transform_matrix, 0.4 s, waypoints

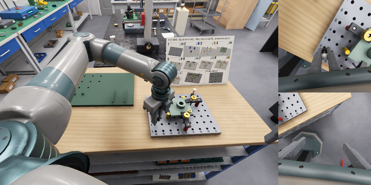R 453 -262 223, 0 0 -100, 0 -100 0, 128. L 445 143 64, 0 0 -100, 96 -30 0, 17. Base. Head 31 45. Camera 126 41 571, 60 36 -71, 51 -86 0
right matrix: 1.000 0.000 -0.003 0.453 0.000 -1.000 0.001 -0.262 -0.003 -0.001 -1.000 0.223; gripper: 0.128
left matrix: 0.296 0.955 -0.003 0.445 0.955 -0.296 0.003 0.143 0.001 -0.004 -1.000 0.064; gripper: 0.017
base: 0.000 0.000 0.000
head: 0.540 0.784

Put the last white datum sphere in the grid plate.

right matrix: 1.000 0.000 -0.002 0.453 0.000 -1.000 0.000 -0.261 -0.002 0.000 -1.000 0.223
left matrix: 0.295 0.955 -0.002 0.444 0.955 -0.295 -0.002 0.142 -0.003 -0.001 -1.000 0.062; gripper: 0.000
